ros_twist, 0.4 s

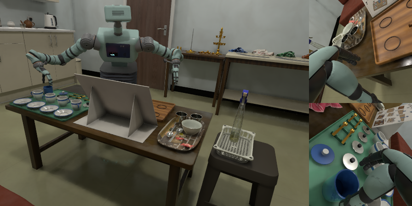R 393 -487 100, 0 0 -100, 61 79 0, 75, tips 13 -4 104, 18 83 105, 4 83 105. L 450 419 165, 0 0 -100, -100 0 0, 81, tips 13 11 103, 18 -89 104, 3 -89 105. Base. Camera 1774 108 497, -92 12 -36, 11 99 6

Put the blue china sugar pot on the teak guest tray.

right_twist: {linear: {x: -0.002, y: 0.004, z: -0.021}, angular: {x: 0.00, y: 0.00, z: 0.00}}
right_gripper: {position: 0.074}
right_thumb: {thumb_x: 0.000, thumb_y: 0.000, thumb_z: 0.000}
right_index: {index_x: 0.000, index_y: 0.000, index_z: 0.000}
right_middle: {middle_x: 0.000, middle_y: 0.000, middle_z: 0.000}
left_twist: {linear: {x: 0.000, y: 0.000, z: 0.000}, angular: {x: 0.00, y: 0.00, z: 0.00}}
left_gripper: {position: 0.081}
left_thumb: {thumb_x: 0.000, thumb_y: 0.000, thumb_z: 0.000}
left_index: {index_x: 0.000, index_y: 0.000, index_z: 0.000}
left_middle: {middle_x: 0.000, middle_y: 0.000, middle_z: 0.000}
cmd_vel: {linear: {x: 0.000, y: 0.000}, angular: {z: 0.000}}
